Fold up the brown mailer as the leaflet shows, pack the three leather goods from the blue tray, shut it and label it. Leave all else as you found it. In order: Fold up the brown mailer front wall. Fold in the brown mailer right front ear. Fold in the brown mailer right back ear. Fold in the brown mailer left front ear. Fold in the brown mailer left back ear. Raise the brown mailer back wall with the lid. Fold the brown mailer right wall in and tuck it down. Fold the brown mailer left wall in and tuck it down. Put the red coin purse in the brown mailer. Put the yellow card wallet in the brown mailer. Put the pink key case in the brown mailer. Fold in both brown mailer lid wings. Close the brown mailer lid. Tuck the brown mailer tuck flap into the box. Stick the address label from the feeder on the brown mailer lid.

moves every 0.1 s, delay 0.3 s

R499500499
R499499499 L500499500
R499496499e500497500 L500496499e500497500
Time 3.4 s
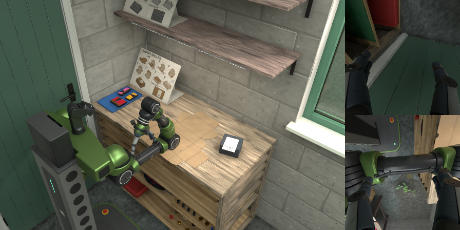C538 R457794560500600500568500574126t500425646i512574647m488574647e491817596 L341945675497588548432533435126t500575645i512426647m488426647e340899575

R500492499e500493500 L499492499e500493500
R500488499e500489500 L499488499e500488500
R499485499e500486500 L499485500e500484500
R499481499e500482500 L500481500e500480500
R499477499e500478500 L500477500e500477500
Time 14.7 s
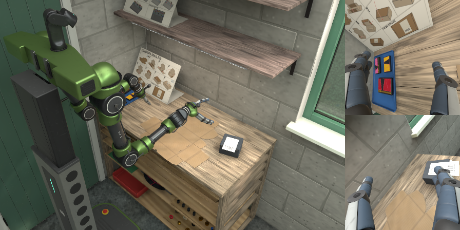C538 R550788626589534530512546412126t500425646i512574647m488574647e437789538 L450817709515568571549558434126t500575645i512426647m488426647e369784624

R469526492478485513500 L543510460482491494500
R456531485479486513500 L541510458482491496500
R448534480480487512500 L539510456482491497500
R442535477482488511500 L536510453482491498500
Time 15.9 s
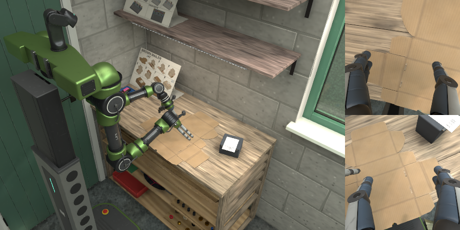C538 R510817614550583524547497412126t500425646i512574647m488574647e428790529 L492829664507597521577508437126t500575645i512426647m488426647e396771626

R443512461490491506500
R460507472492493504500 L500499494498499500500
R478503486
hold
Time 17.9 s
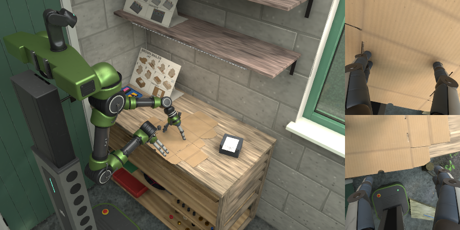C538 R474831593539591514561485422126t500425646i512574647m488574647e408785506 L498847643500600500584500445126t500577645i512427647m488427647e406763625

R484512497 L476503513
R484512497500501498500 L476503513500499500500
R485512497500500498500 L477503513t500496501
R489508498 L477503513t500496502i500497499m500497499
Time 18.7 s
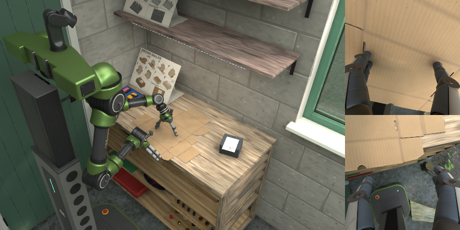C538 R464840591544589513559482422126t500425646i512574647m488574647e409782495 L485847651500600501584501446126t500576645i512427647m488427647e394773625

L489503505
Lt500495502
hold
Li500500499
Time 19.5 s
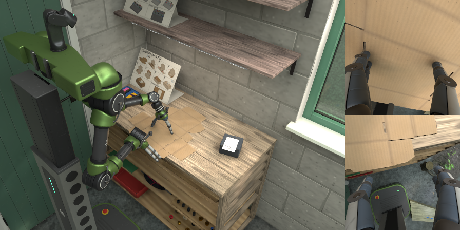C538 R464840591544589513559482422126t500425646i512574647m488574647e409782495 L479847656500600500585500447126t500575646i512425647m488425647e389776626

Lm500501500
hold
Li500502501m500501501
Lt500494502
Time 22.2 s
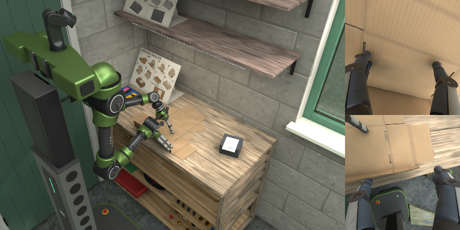C538 R482832606544589513561481423126t500424645i512574647m488574647e418788516 L480847656500600500585500448126t500575645i512426647m488426646e390775626

R512522511
R507515506
R501505500t500502501 Lm500505503
R494492494t500503501
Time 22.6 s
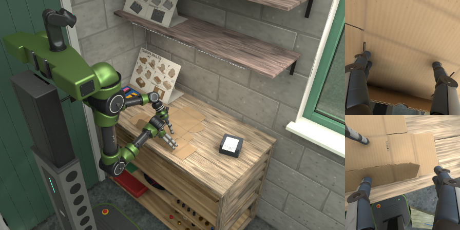C538 R489837613544589513561482423126t500422644i512574647m488574647e423789523 L480847656500600500585500448126t500575645i512426647m488426646e390775626

R485484486t500503502
R477481478t500504502 Lt500496502m500506502
R471486472 Li500506502
R469496470
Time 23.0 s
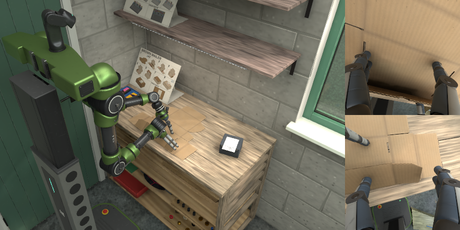C538 R489837613543589516562484423126t500423644i512574647m488574647e423789523 L480847656500600501585500447126t500575645i512426647m488425647e390775626

R481502466497502498500 L497507498
R502502461494503496500t500499500
R523498455490505494500
R535496452488506493500t500499499
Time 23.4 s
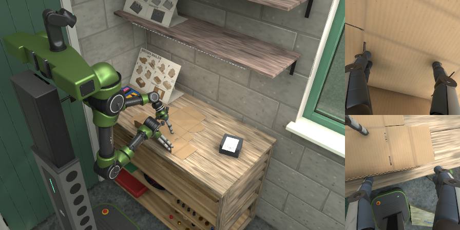C538 R480833605545589513560481422126t500426646i512574647m488574647e416788514 L479847656500600500585500447126t500575646i512426647m488426647e390775626

R536503459488506494500
R531517475490505497500
R528522495491503500500
R529517511493501502500
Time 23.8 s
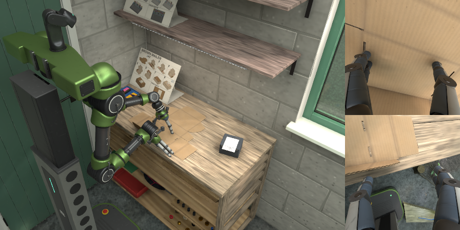C538 R484833590550587503555471422126t500425646i512574647m488574647e411786509 L480847656500600500585500447126t500575646i512426647m488426647e390775626

R530508523495500505500 Lm500506501
R528503529497499508500
R523502534499498512500 Lt500496501
R516505537501497516500 Lm500506502
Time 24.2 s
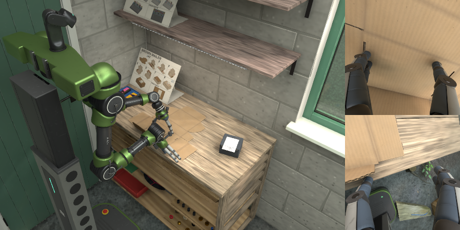C538 R495838585551586491552462423126t500425645i512574647m488574647e414788516 L480847656500600500585500447126t500575646i512426647m488426647e390775626

R507507538502497519500t500499500
R496508537502497520500
R484506533501498518500
R473503526500499513500t500498500 Lm500507503
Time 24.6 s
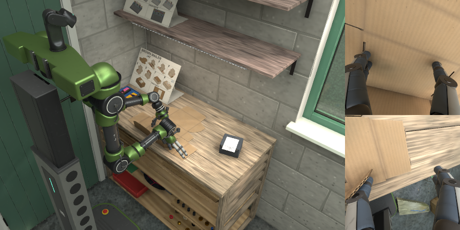C538 R503840596540591490558467425126t500426645i512574647m488574647e428790530 L480847656500600500585500447126t500575645i512426646m488426646e389775626

R465501516499500508500
R460500505 Li500507503
R475500499t500498499 Lm500507503
R504500499t500498499
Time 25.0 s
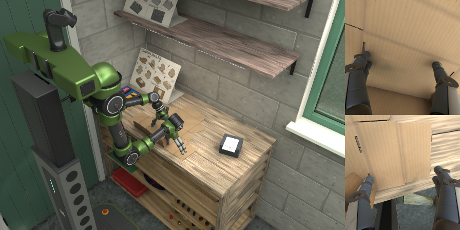C538 R500843607520598492565481427126t500426646i512574647m488574647e438788539 L480847656500600500585500447126t500575645i512425646m488426646e389775626

R530500497 Li500507503m500507503
R543500489t500499499 Li500507502
R546499483500503500500
R547498485500508499500t500501500
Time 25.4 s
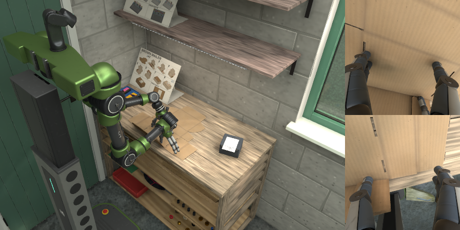C538 R491843609517598492566482427126t500424646i512574647m488574647e435789537 L479847656500600501585500447126t500575645i512426647m488426646e390775626

R550496494500514498500
R555495504499519498500
R556495509499521498500 Lt500496502
R554495511499521498500
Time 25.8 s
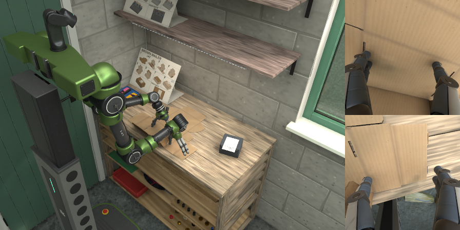C538 R506843605516598491563483424126t500424645i512574647m488574647e442787541 L480847656500600500585500447126t500575645i512426646m488426647e389775626

R543495509500517499500
R530496506500512499500 Li500507503
R517497503500507499500
hold
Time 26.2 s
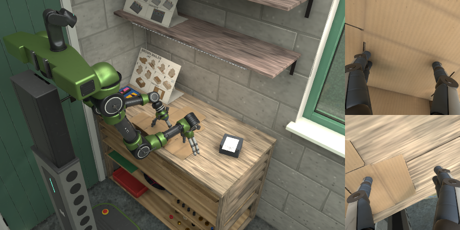C538 R525841606515598487544481412126t500424645i512574647m488574647e454783548 L480847656500600500585500447126t500575645i512426646m488426647e389775626

hold
Lt500497502
hold
hold
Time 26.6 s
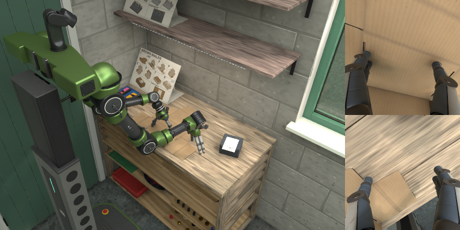C538 R534840608515598485533481408126t500424645i512574647m488574647e460780551 L480847656500600500585500447126t500575646i512426647m488426647e389775626

R500504503500499500500
R502509505
R502512507501498500500
R502512507
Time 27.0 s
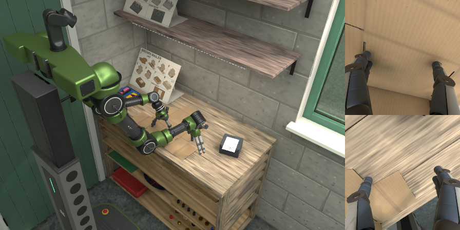C538 R533840608515598485533480408126t500424645i512574647m488574647e460780551 L479847656500600500585500447126t500575646i512426647m488426647e389775626

R500508507 Lt500496501
R497503506
R494500506
R493499506 Lt500497501
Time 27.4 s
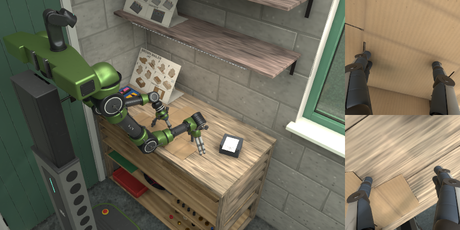C538 R534844610515598486535481408126t500424645i512574647m488574647e461780552 L479847656500600500585500447126t500575646i512426647m488426647e389775626

R494495505
R495490504
R495485504
R493483506 Lt500497501
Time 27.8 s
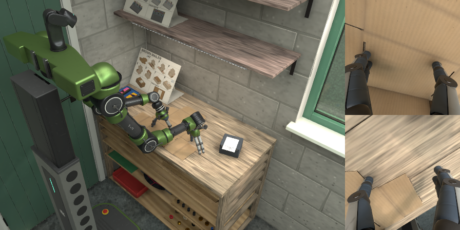C538 R533844612515598486535481408126t500426646i512574647m488574647e461779553 L480847656500600500585500447126t500575646i512426647m488426647e389775626

R491481508t500495498
R489480510 Li500508502
R487480512t500491497
R487482512t500489496
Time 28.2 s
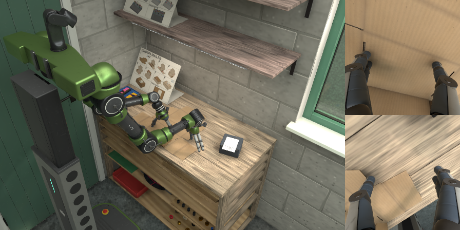C538 R532840613515598486534481408126t500429647i512574647m488574647e460780553 L480847656500600500585500447126t500575646i512426647m488426647e389775626

R495486503t500487495 Lm500508503
R505493492t500485493
R514506485t500486493
R517518483t500495497 Li500507503
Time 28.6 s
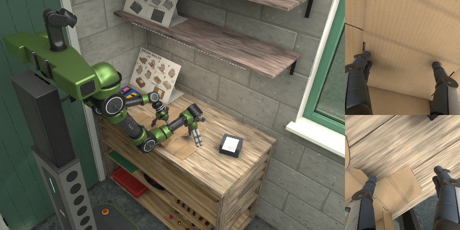C538 R529833616516598486534481408125t500432649i512574647m488574647e459780554 L480847656500600500585500447126t500575645i512426646m488426647e389775626

R514529486t500504502 Lm500507502
R508533491t500507503 Li500506503
R500525499
R493511506
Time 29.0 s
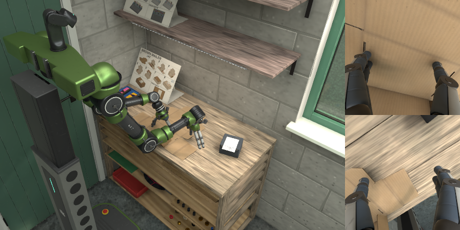C538 R533835612515598486535481408126t500418642i512574647m488574647e461780553 L479847656499600500585501447126t500575645i512427646m488426647e390775626

R490494509
R489483510
R489477511
R486477513t500499500 Li500506502
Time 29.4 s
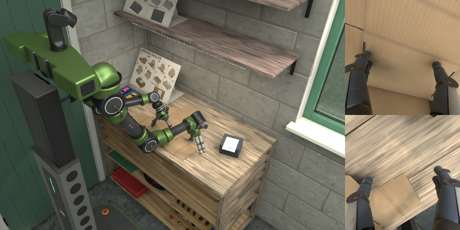C538 R534843611515598486535481408126t500425645i512574647m488574647e461779553 L480847656500600501585501447126t500575645i512426647m488426647e389775626

R484480515
R482484518t500497499
R480488521t500497499
R478492522t500497499
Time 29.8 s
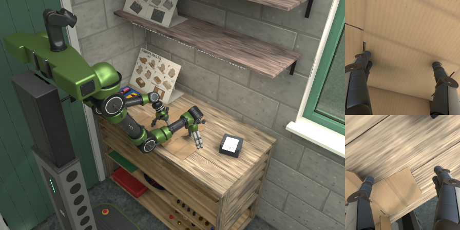C538 R530836615515598486535481408126t500427646i512574647m488574647e459780554 L480847656500600501585501447126t500575645i512426647m488426646e389775626

R476498524
R475504525
R476512524
R479519521 Lt500497502m500506503
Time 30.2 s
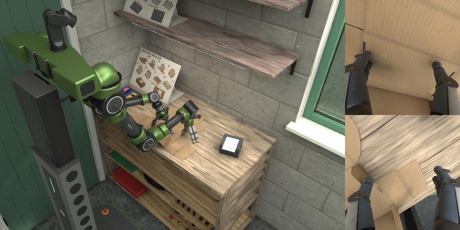C538 R523832623515598486535481408126t500425646i512574647m488574647e457780556 L480847656500600501585501447126t500575645i512426647m488426646e389775626

R483526517
R488527512 Lt500496502
R496509503
R504486495 Li500505502
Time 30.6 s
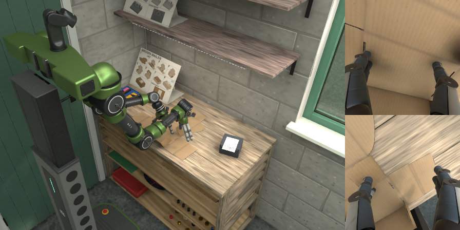C538 R515836631515598485535481408126t500424645i512574647m488574647e455780558 L480847656500600501585501447126t500575645i512426647m488426647e389775626

R513472486
R520472479
R526481473t500501500 Lt500497501
R527489472 Lm500507502
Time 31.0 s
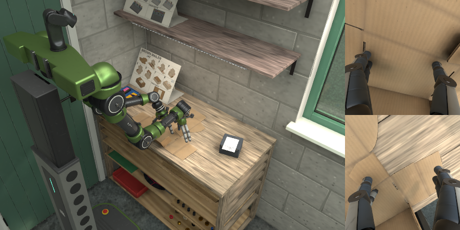C538 R514838632515598486535481408126t500424645i512574647m488574647e454780559 L480847656500600500585500447126t500575646i512426647m488426647e389775626

R520495479
hold
hold
hold
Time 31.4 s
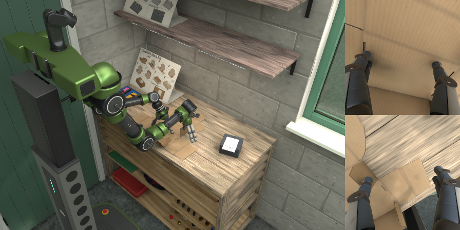C538 R522831623515598486535482408126t500425645i512574647m488574647e457780556 L480847656500600500585500447126t500575646i512426647m488426647e389775626

hold
hold
hold
R500500500
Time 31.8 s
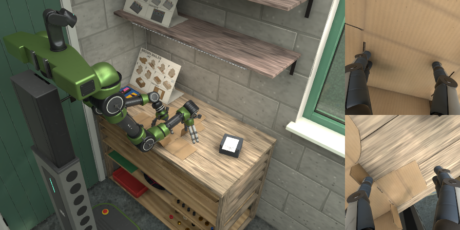C538 R524831621515598486535481408126t500425645i512574647m488574647e457780556 L480847656500600500585500447126t500575646i512426647m488426647e389775626

hold
Li500505501
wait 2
R490486493500498500500t500509500i500492500m500492500 Lt500497501i500505502
R479475488501497501500t500512500i500488500m500488500 L495504499500501500500
R463475494502493503500t500512500i500489500m500489500 L486491506501501500500
R452485505503489505500t500511499i500490499m500490499 L473478514504502501500
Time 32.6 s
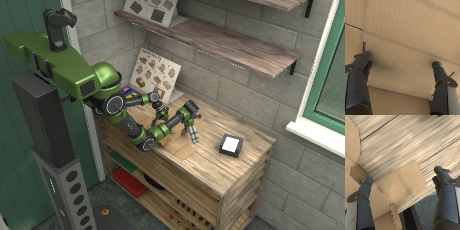C538 R524831621515598486535481408126t500425645i512574647m488574647e458780556 L480847656500600500585500447126t500575646i512426646m488426647e389775626

R443494515503486507500t500511500i500489500m500489500 L458474522508503502500i500502501m500503501
R439498519504485507500t500512500i500489500m500489500 L447477526512505503500t500501500i500497499m500496499
R438499520504485507500t500504500i500498500m500498500 L440485527515505504500t500502499i500496498m500494498
R439501519504485507500t500515500i500489500m500489500 L438488528516505504500i500496499
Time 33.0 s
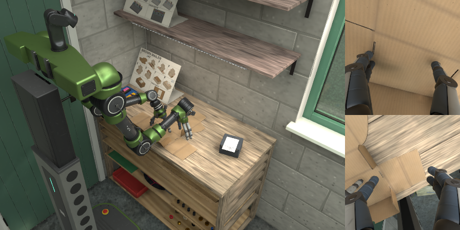C538 R512824621513599490544485412102t500440645i512559647m488559647e452783552 L475844659499600503584502446124t500573646i512430648m488432649e386777625

R443504519504486507500t500501500i500499500m500499500 L439489527517505505500
R449511516504487507500t500514499i500489500m500489500 L439490528517506505500t500501500
R461523513503490505500t500497500i500500499m500500499 L439490527517506505500
R472536508502494504500 L439491526516505505500
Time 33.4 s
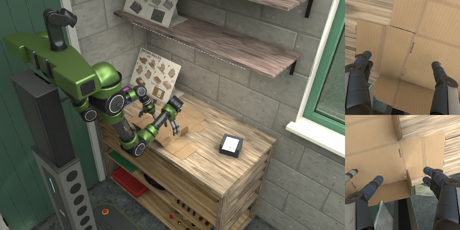C538 R491824628506600496560493421080t500452646i512550647m488550647e445785550 L455838669496598520581515443126t500574646i512427647m488427647e372784620

R483546504501497502500i500503500m500503500 L440492519515504504500
R491549501 L442495510513504503500
R496544499 L444500493511503502500
R498535498 L448504478508502500500
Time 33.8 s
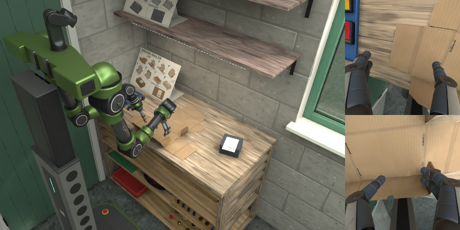C538 R478831632501600499569499427075t500454646i512546646m488546646e441786549 L436835678494593537576528442126t500575646i512426647m488426647e359788614

R499522499501500500500 L458509465505500499500
R500512499 L472511461503500499500
R500510499 L498512467
Rt500499500i500499500 L522511479
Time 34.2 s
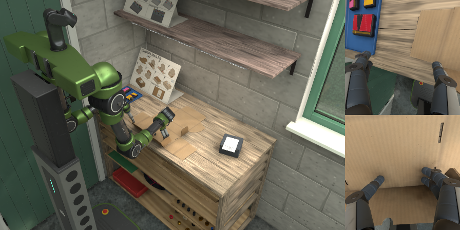C538 R476847633500600500569500428080t500451646i512549646m488549646e440786548 L415835677494586550573538443126t500575646i512426647m488426647e345790602

Rm500498501 L535507499499500502500
L536504516497500503500
Ri500498501 L535502525493500503500
L535502525490501502500
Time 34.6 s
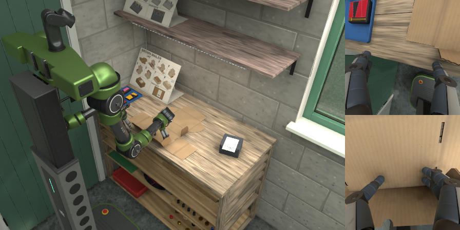C538 R476847633501600500569500428080t500452645i512549646m488549646e440786549 L414838666495585552573538444126t500575646i512426647m488426647e335789595

Rt500499500 L537504519486502501500
Rt500498500m500497501 L539506511482503499500
Ri500497501 L538507501480503498500
L536507490480503498500
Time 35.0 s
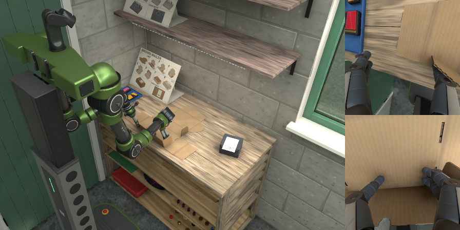C538 R476847633501600500569499428080t500451645i512549646m488549646e440786549 L426839673492589545572536441126t500575646i512426647m488426647e348790605

L529505478485502500500t500501499
Rt500498501 L521503469490501502500
Ri500497501 L509501462495500502500
Rm500496501 L500500465t500503499
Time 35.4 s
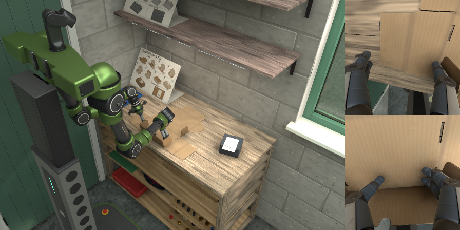C538 R476847633501600500569499428080t500451645i512549646m488549646e440786549 L439842673495597524570521431126t500574646i512426647m488426647e362787616

L498500489t500503499
Ri500497501 L500500519t500503499
Ri500497501 L495500539
L488501546499499500500
